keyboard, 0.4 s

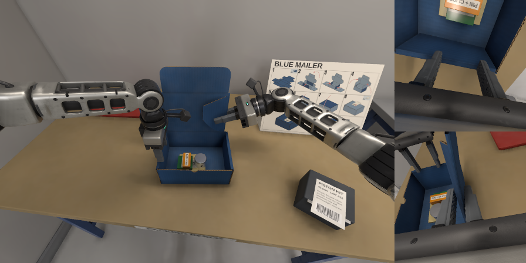R 70 366 420, -93 38 1, 1 0 100, 14. L -116 419 322, 0 100 0, -1 0 -100, 57. Base. Head 0 46. Camera 526, 0 72 70, 100 0 0

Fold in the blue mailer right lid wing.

R> x7
